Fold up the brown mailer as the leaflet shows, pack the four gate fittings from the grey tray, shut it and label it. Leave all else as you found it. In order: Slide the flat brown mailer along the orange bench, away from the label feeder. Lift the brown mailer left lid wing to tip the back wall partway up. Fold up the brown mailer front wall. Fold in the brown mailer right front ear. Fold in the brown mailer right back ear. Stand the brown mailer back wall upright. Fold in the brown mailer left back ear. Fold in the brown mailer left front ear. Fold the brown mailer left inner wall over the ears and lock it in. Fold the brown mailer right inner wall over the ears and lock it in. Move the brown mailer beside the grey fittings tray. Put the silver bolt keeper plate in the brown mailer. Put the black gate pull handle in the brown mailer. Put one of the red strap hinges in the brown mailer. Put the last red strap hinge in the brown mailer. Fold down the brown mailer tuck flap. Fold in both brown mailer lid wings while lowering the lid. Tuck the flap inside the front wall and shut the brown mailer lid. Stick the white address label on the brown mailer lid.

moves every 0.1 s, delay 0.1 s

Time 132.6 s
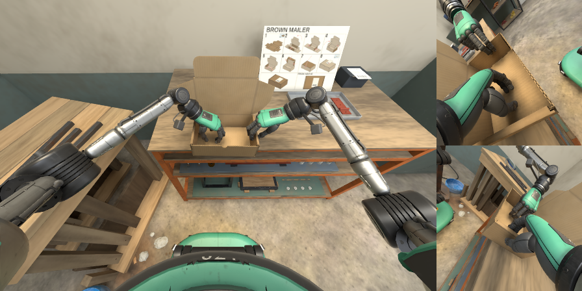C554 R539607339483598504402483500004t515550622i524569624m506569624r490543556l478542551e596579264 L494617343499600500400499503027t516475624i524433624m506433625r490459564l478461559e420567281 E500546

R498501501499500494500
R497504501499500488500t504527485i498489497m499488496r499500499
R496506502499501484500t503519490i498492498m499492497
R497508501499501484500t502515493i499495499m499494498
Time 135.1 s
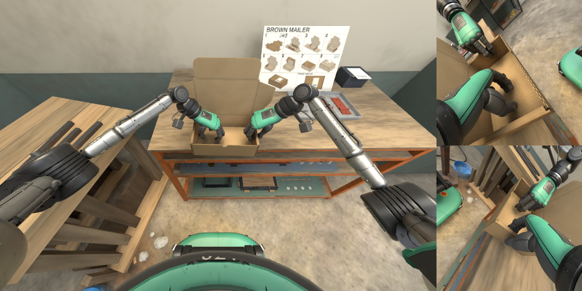C554 R539609340504600508400504500006t516548624i524569625m506569624r489543554l478542550e595577267 L493614342498600499400498503030t515475625i524431625m506431625r490459564l478461559e419567281 E500546

L484448498503498499500
R502513500 L472465497e474485493
L461484496500499500500
L457496496
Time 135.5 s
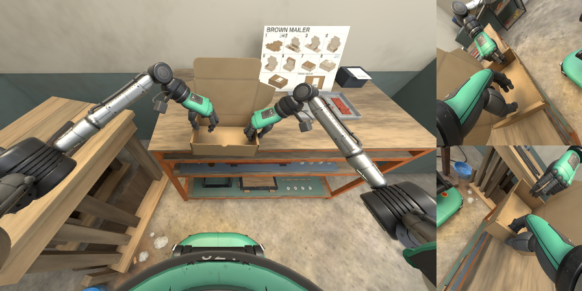C554 R539609340504600507400504500006t516548624i524570625m506569624r489543555l478542550e595577267 L485596341499600503400499501032t515477625i524430625m506430625r490459566l479461560e411561280 E500546

L470511497499500501500
L488520500
L500526502499500503500
L501526502
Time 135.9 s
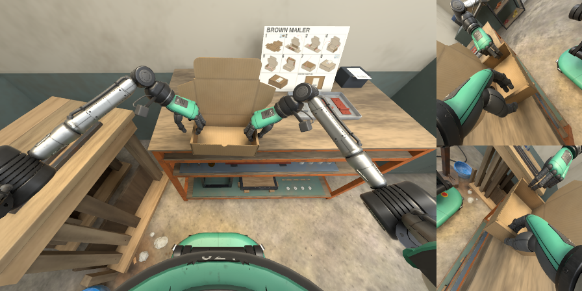C554 R539609340504600507400504500006t516548624i524570625m506569624r489543555l478542550e595577267 L475600339499600503400499500032t515477625i524430625m506430625r490459566l479461560e404561275 E500546

L501526502500500503500
L501525502500500503500
L501516502
hold
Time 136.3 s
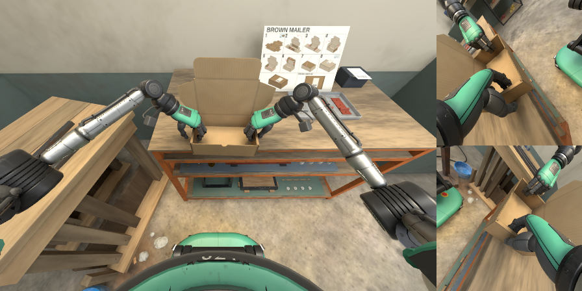C554 R539609340504600507400504500006t516548624i524570625m506569624r489543555l478542550e595577267 L475609339494600503400494500032t515477625i524430625m506430625r490459566l479461560e405564274 E500546

Lr499501500
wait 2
Lt500494500i500504500m500505500
hold
Li500504500m500505500
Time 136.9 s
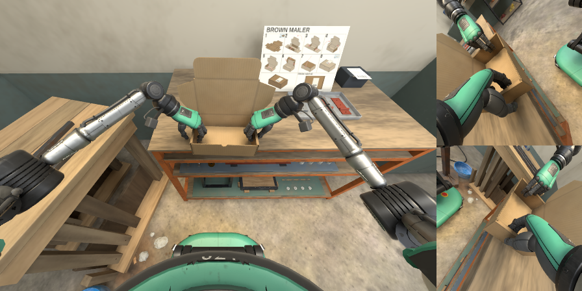C554 R539609340504600507400504500006t516548624i524570625m506569624r489543555l478542550e595577267 L475609339494600504400494500030t515476625i524431625m506431625r490460566l479461560e405564274 E500546

Lt500495500i500504500m500505500
Lt500496500i500504500m500505500
Lt500496500i500504500m500503500
Lt500495500i500505500m500500499
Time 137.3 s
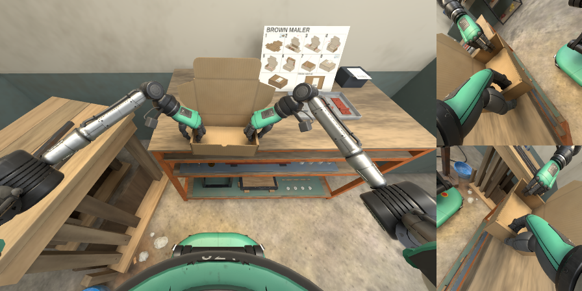C554 R539609340504600507400504500006t516548624i524570625m506569624r489543555l478542550e595577267 L475609339494600504400494500018t515469625i524436625m506436626r490460566l479461560e405564274 E500546

Lt500495500i500499500
Lt500495500i500499500
Lt500495500
Lt500495500
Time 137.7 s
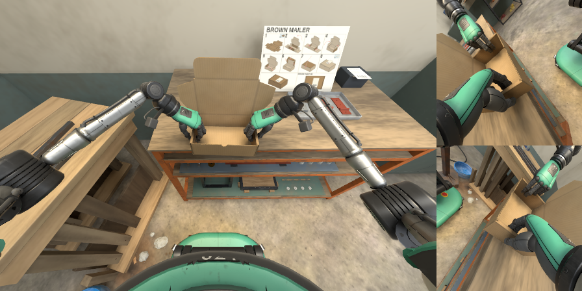C554 R539609340504600507400504500006t516548624i524570625m506569624r489543555l478542550e595577267 L475609339494600504400494500013t515464625i524436626m506436625r490460566l479461560e405564274 E500546

Lt500495500
Lt500499500i500502500
Lt500496498i499504499m500503499r500500499l500499499
Lt501492496i499506498m500505498r500500497l500500497
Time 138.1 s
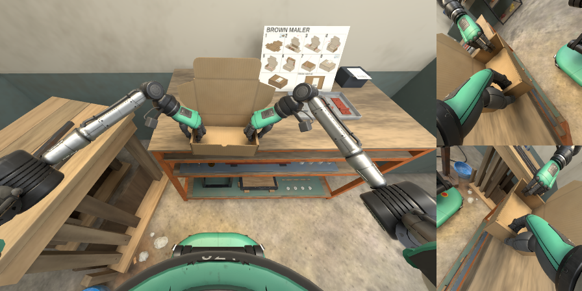C554 R539609340504600507400504500006t516548624i524570625m506569624r489543555l478542550e595577267 L475609339494600504400494500009t515459625i524436626m506436625r490460566l479461560e405564274 E500546

Lt501490496i499506498m500506498l501500497
R503511499 L498501503r500500497l501500497
R503508499 L496499505r500500497l501499497
R500505501 L490498509499499500500
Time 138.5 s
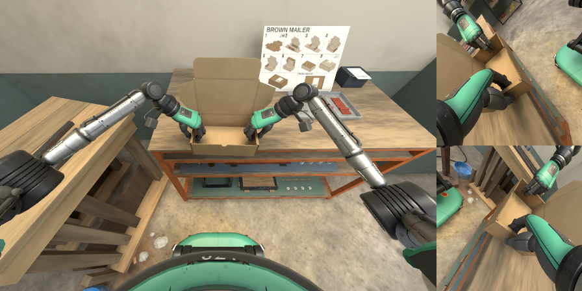C554 R539609340504600507400504500006t515548624i524570625m506569624r489543555l478542550e595577267 L475610339494600503400494500006t515458624i524437625m506437625r490460563l479461557e405564274 E500546

R496503505t501510496i499496499m500496499 L482498514500498500500t501493497i499506498r500499497l500500498
R491502510497499499500t501509497i499495499m500495499 L480499514i499507498m500507498r500499497l500500498
R487502516i499493499m500494499 Lt501495498i499508498m499508497
R489502515498499499500t500506498m500493498 L492500503500499501500r500499497l500499498
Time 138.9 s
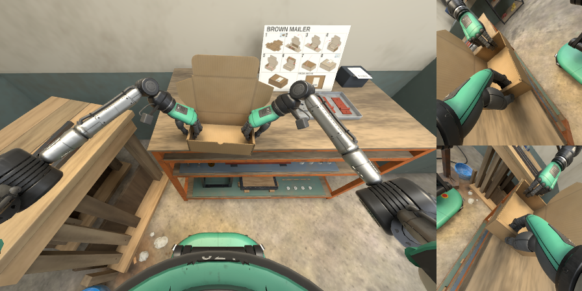C554 R536608341505600505400505499006t516551623i523572625m506571625r489543556l478542551e593576270 L471609343495600503400495499006t515456623i524435626m507434626r490459559l479460554e405563274 E500546

R495503508t500507497
R500502502t501509497i500495499 Lt501493498m500506498
Lr500499499l500499499
Lm500505498
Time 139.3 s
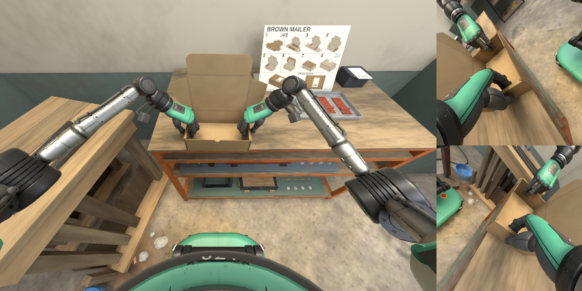C554 R533609345505600504400505498006t515550624i523571625m506570625r489543555l478542551e589575274 L469609343494600503400494498006t515458623i524437625m506437625r490458557l478459552e405563274 E500546

L500500500
B503497501
B509491501
B516484501
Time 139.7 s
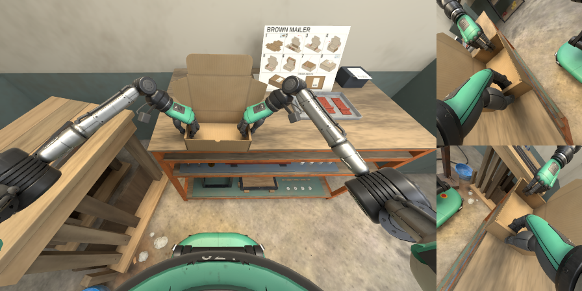C554 R533608345505600504400506498005t516550624i524571625m506570625r489543555l478542551e589575274 L469609344494600503400494498006t515458624i524437625m506437625r490458556l478459551e405563274 E500546

R503503502 B522478501
B528472501
B532467501
B536463501
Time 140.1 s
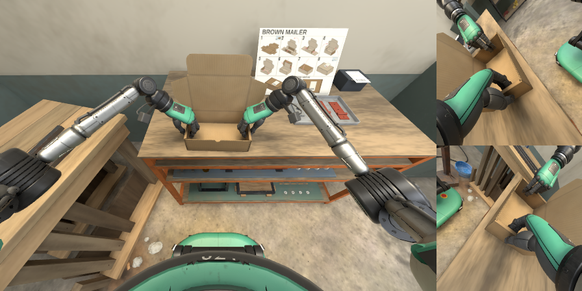C554 R533609345505600504400505498005t516550624i524571625m506570625r489543555l478542551e587575272 L469609344494600503400494498005t515458624i524438625m506437625r490458556l478459551e403563272 E500546

B539461502
B541460502
B541460502
B540460502
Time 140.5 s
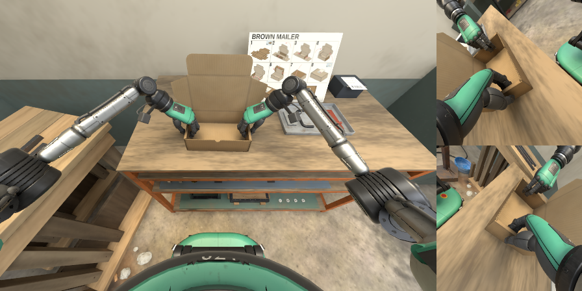C554 R533609345505600504400505498005t516550624i524571625m506570625r489543555l478542551e587575272 L469609343494600503400494498005t515458624i524438625m506437625r490458556l478459551e403563272 E500546

B538462502
B535465502
B531469501
B526473501
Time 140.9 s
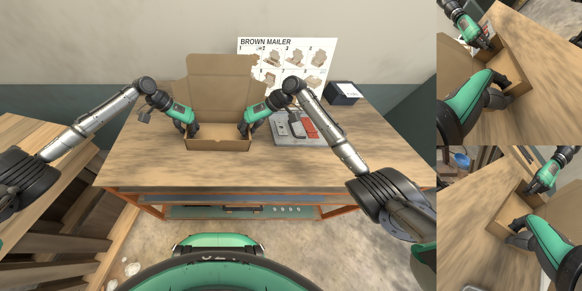C554 R533609345505600504400505498005t516550624i524571625m506570625r489543556l478542551e587575272 L469609343494600503400494498005t515458624i524438625m506437625r490458556l478459551e403563272 E500546

B520479501
B514486501
hold
hold
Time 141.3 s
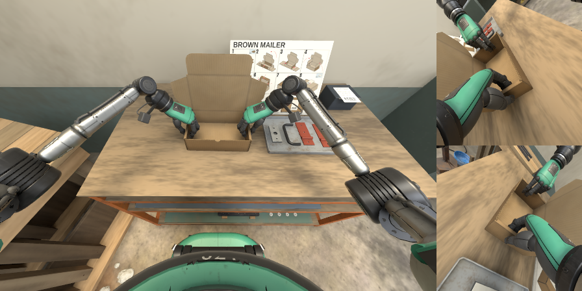C555 R533609345505600504400505498005t516550624i524571625m506570625r489543556l478542551e588575273 L469609343494600503400494498006t515458624i524438625m506437625r490458556l478459551e404563273 E500546

hold
hold
hold
hold
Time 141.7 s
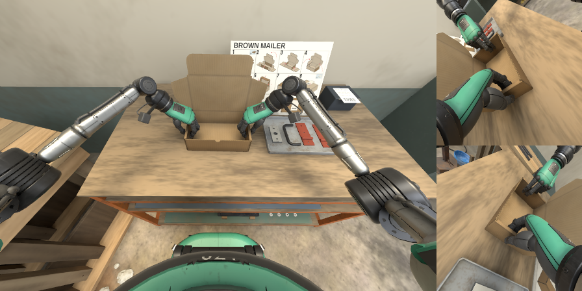C554 R533609345505600504400505498005t516550624i524571625m506570625r489543555l478542551e589575274 L469609344494600503400494498005t515458624i524438625m506437625r490458556l478459551e405563274 E500546

hold
hold
R500500500500500500500
Lt500494498i499506498m500506497r500499499
hold
Rt500508497
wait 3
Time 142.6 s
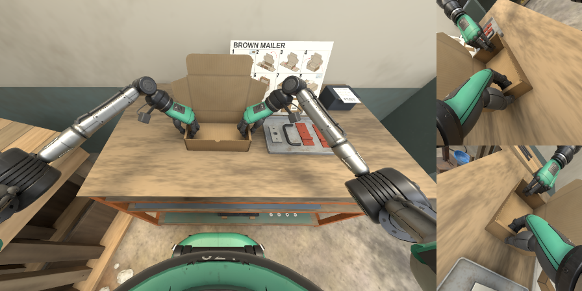C554 R533609345505600504400505498006t516550624i524571625m506570625r489543555l478542551e589575274 L469609343494600503400494498005t515458624i523438625m506437625r490457556l478459551e405563274 E500546

hold
Rt500507498m500495499 L500501500t500494498i500505499m500505498
R500497500t500503499i500498499m500498499 L500502500t500498499i500502499m500502499
R500485500t500499500i500501500m500501500 Lt500501500i500499500m500499500
R500471500 L500499499t500501500m500499500
R501462499500501501500t500498500i500502500m500502500 L499486499t500502500i500498500m500498500
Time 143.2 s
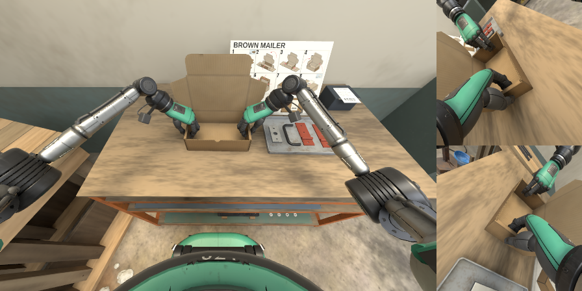C554 R533607345505600504400505498007t516549624i524571625m507571625r489543556l478542551e589575274 L469610343494600503400494498007t515459624i524437625m506437625r490457556l478459551e405563274 E500546

R503461496500504502500t500498500i500502500m500502500 L499472499t500502500i500498500m500498500
R510463487499512505500t500494500i500504500m500504500 L499462500t500505500i500496500m500496500r500500501
R519467479499520508500t499483500i500511500m500510500r500499502l500499501 L497462498500497499500t500515501i499489500m500489500r500501502l500501501
R533477475499525511500t499475500i500514499m500513499r500498506l500499504 L487465494500489496500t500517500i499486499m500486499r500502506l501502505
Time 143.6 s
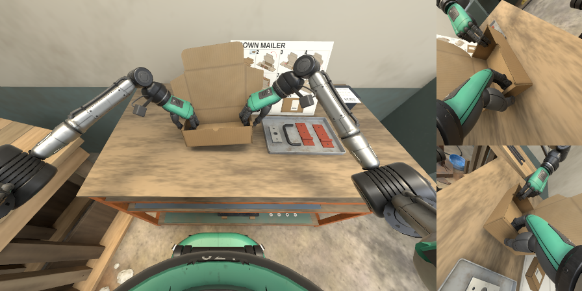C554 R534592343502600503400502505014t516546624i524575625m507575625r489543556l478542551e592572274 L469601343494600503400494498014t515462624i524433625m507432625r490457556l478459551e404560274 E500546

R545485477499527512500i499512499m499511499r500499504l501498504 L475472488499481492500t500514500i499488499m499489499r500501504l501501504
R556494483499528512500t500487500i499506500r500499507l501498506 L462481479499475489500r500502507
R564498491499529511500i499496501m498494499 L451491472499472489500i499508500m498512499r500501505l501502503
R574503502499530511500i496482505m498482500r500499505l501499504e519503451 L439500467499470490500i498522502m497527499l501502503e444467423
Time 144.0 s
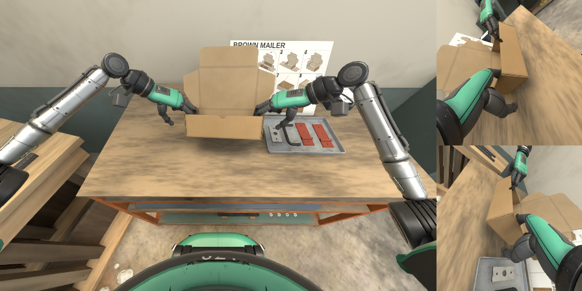C554 R547585334487599503408487538067t515523624i527606621m508604624r490541561l478540555e605576257 L465588338505600503403506478066t515478624i525399622m508394624r490459561l479460555e394558266 E500546

R503498502500501501500i492466509m494468502 L506500507500505501500t500512500i494520505m497525500r500500502e509502512
Ri491457511m491461503 Li492523505m496530500
Ri492454508m491457500l500500501 Li492525505m496533499l500499501
R523501506501507504500i492452506m491452497 L525499526500516503500i491529505m497537499
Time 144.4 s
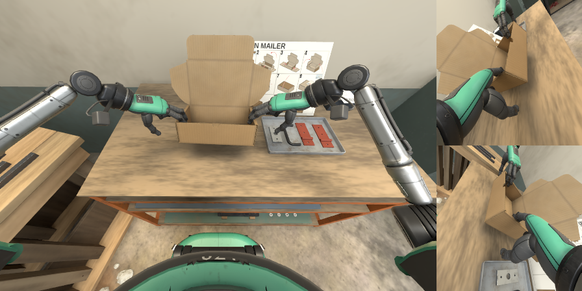C554 R543585332489599502407489535078t515521624i528614618m514614623r490540566l479539559e605576258 L458588330510599504409511461079t515487624i529396621m508390623r490460566l479462558e385553253 E500546

Ri492450503m491449494 Li491533505m497541498
R497500499500499499500i494454499m493453491 L488499490500493497500i492532503m499541496l500500501e486491480
Ri497467496m495463490 L465503478i495527500m501537494l500500501
Ri498467496m496462490 L470501485500488497500i496527499m501538493
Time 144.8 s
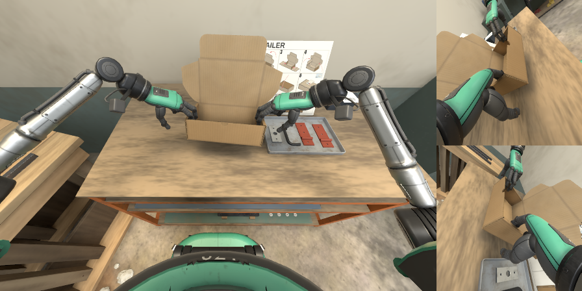C555 R542585332486599501408486536056t515521624i522590625m508594626r490540566l478539560e603576256 L465587333507600503405508471072t515491624i524407625m504400625r490460566l479461559e389557259 E500546

Li496526499m500539493
Li496526499m500539492
hold
Li495526498
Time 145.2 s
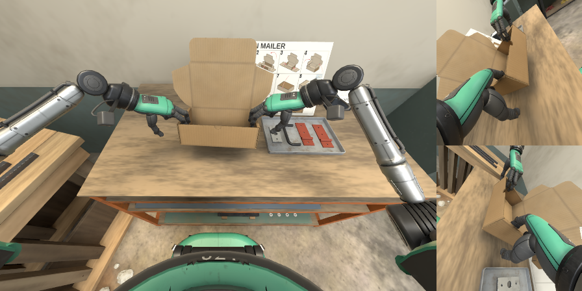C554 R539585331487599501406487532054t515521624i522588625m506592626r490540566l478539560e603576259 L462587329510599504407511464070t515491624i524410626m506402625r490460566l479461560e385555255 E500546

Ri499468495
hold
hold
Li495526498
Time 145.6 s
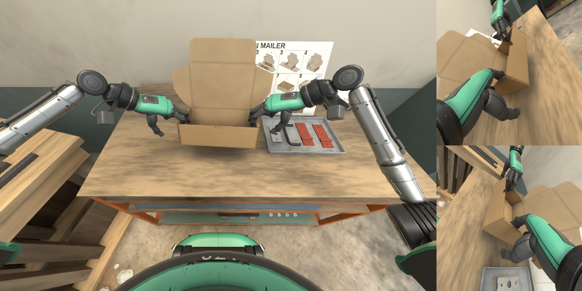C554 R539585331486599501406487532053t515521624i522587625m506591626r490540566l478539560e603576259 L463587329511599504407511465069t515491624i524411626m506403625r490460566l479461560e386555255 E500546

Ri499468494
R515501504
hold
Li495526497
hold
Li495527497m500537492
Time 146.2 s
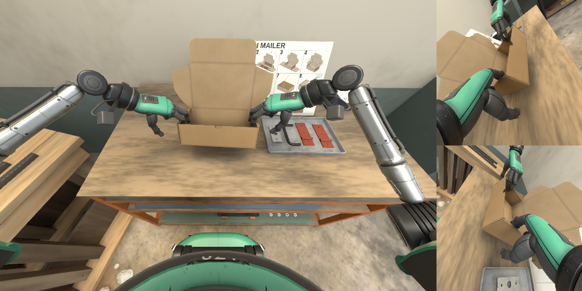C554 R539585331486599501406487532053t515521624i523586625m506591626r490540566l478539560e603576258 L463587329511599504407511465069t515491624i524411625m506403625r490460566l479461560e386555255 E500546

hold
hold
hold
Ri499469494
Ri499469495
hold
Li495527497
hold
hold
hold
Li495528497
hold
hold
hold
Ri498470495
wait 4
Li495528496
hold
hold
hold
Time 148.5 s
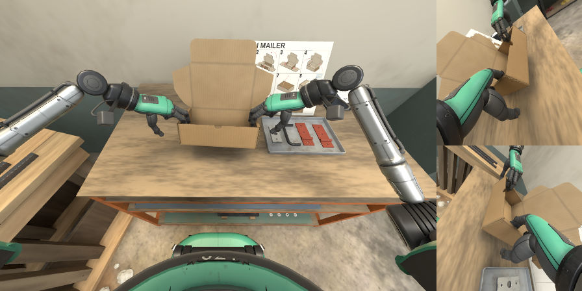C554 R539585331486599501406487532052t515521624i524586625m507590626r490540566l478539560e603576258 L463587329511599504407512465068t515491624i524411625m506403625r490460566l479461560e386555254 E500546

Li495529497
hold
Ri497470496
hold
hold
Lm500537492
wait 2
Rm496465489
hold
Ri499469495
hold
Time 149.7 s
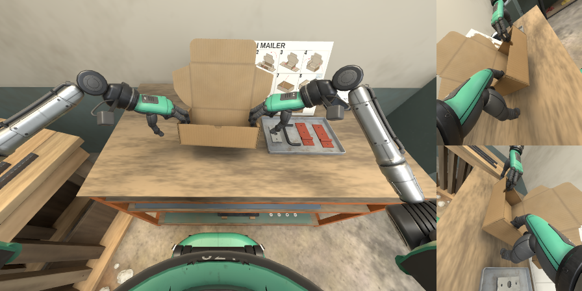C554 R539585331486599501406487532053t515521624i523586625m505591626r490540566l478539560e603576258 L463587329511599504407512464068t515491624i524411625m507404626r490460566l479461560e386555254 E500546

Li494530496
hold
Lm498537492
Rm498465489
L483502503
Li496530497
